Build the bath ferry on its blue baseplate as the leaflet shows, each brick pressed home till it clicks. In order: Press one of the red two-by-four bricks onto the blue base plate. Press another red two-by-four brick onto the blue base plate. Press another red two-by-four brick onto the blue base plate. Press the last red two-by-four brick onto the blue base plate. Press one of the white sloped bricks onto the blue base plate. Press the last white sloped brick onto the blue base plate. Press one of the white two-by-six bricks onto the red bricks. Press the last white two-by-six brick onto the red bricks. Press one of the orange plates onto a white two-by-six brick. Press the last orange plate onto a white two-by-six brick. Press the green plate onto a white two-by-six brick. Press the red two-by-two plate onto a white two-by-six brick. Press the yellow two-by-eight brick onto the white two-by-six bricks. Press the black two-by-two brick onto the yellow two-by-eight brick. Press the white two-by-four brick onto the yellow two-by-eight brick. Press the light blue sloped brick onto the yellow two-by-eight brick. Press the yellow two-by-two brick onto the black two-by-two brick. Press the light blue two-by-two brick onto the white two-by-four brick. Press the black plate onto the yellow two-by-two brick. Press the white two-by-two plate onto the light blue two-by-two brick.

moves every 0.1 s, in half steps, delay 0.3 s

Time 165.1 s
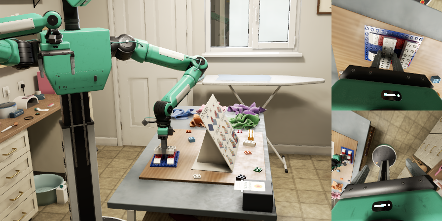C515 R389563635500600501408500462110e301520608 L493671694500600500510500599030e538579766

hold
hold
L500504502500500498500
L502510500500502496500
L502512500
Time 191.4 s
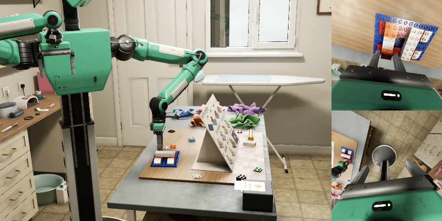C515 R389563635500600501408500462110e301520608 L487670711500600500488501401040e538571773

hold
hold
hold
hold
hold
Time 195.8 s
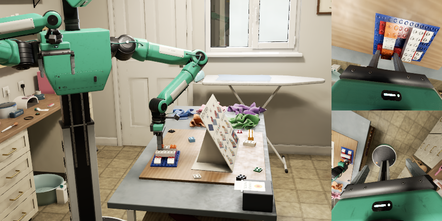C515 R389563635500600501408500462110e301520608 L488672711502600500488501401040e538572773

hold
hold
hold
hold
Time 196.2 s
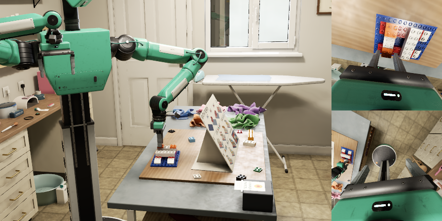C515 R389563635500600501408500462110e301520608 L488669711500600501488501401040e538570774

L498498500500500500481
hold
hold
L498500502
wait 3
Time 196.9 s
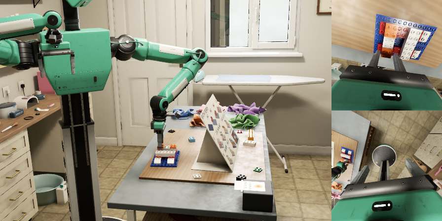C515 R389563635500600501408500462110e301520608 L488669711500600501488501401040e538570774

hold
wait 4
L498512502
L496522500500500502500
L496526502
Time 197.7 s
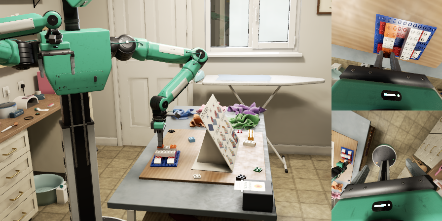C515 R389563635500600501408500462110e301520608 L488669711500600501488501401021e538570774

L496528502
L496516502
L496502502
L496500502
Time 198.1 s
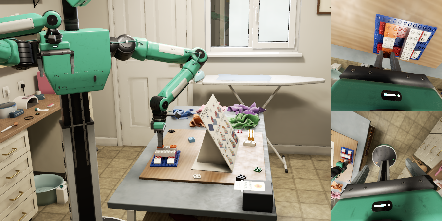C515 R389563636500600501408501462110e301520608 L488669711500600500488500401021e538570774

hold
hold
hold
L496500502500500500521
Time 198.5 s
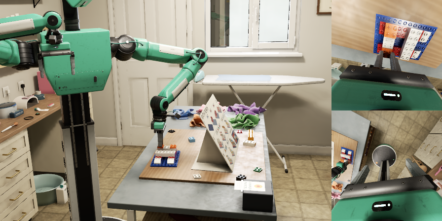C515 R389563635500600501408500462110e301521608 L488669711499600501488501401021e538570774

hold
hold
hold
L498496500
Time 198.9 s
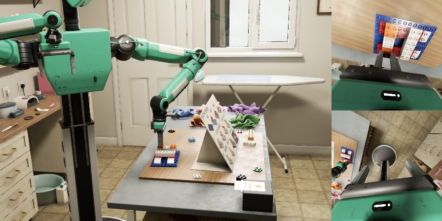C515 R389563635500600501408500462110e301520608 L488669711500600501488501401025e538570774

L498492500
L498488500
L498486502
L498486502
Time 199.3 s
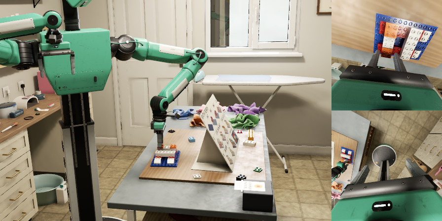C515 R389563635500600501408500462110e301520608 L488669711499600501488501401042e538570774

L496490500
L496494500
hold
hold
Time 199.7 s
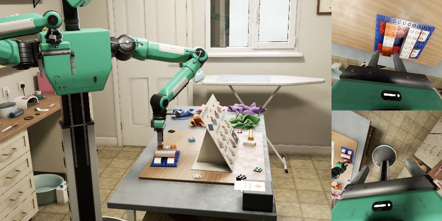C515 R389563635500600501408500462110e301520608 L488667711499600501488501401042e539568775

hold
Le505492490
hold
Le507488485
L498500502
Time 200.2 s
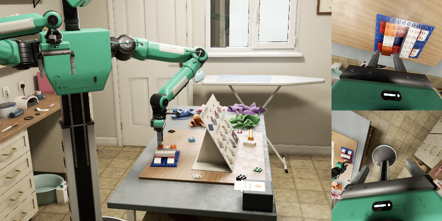C515 R389563635500600501408500462110e301520608 L488666711499600501488501401042e539568775

Le507488483
Le506488481
Le507488485
L498498502e505490484
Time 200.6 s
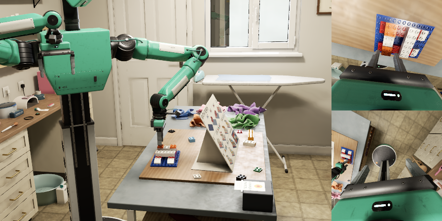C515 R389563635500600501408500462110e301520608 L488666711499600500488500401042e540566773

Le506486481
Le506486481
Le505490484
Le507486483
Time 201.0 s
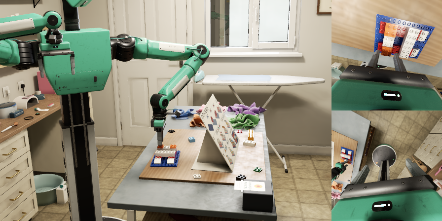C515 R389563635500600501408500462110e301520608 L488667711499600501489500401042e541563770

L500498502e506482475
hold
hold
hold
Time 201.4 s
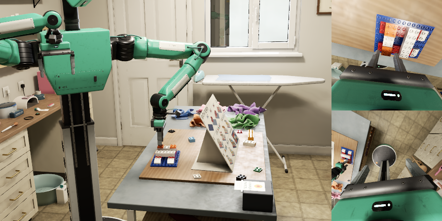C515 R389563635500600501408500462110e301520608 L488667711499600500489500401042e542560766

L498496500
L499490492
L502480478e500504498
L508464451
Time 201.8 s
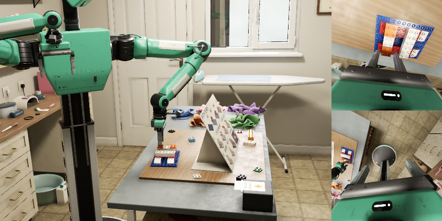C515 R389563635500600501408500462110e301520608 L488666711499600500489500401042e542559764

L514450427
L520438406
L525432395
L530430389e506478433
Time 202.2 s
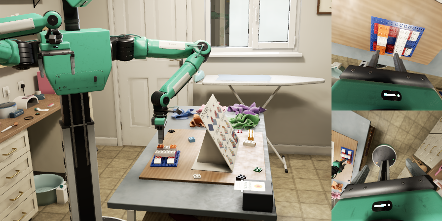C515 R389563635500600501408500462110e301520608 L489661704499600500489500401042e542559764

L534432389
L538434390
L543436392
L551440393
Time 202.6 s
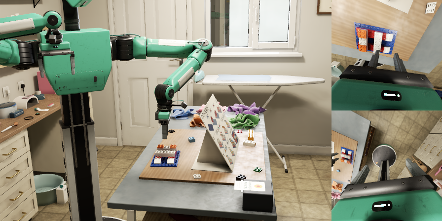C515 R389563635500600501408500462110e301520608 L496647681499600501489500401042e544556753

L559444394e494478432
L572454401e492478436
L584464410
L602482427
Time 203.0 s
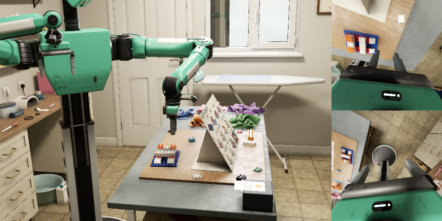C515 R389563635500600501408500462110e301520608 L506634658498600501489501401042e544552740

L615498444
L624518469
L626532489
L625544507
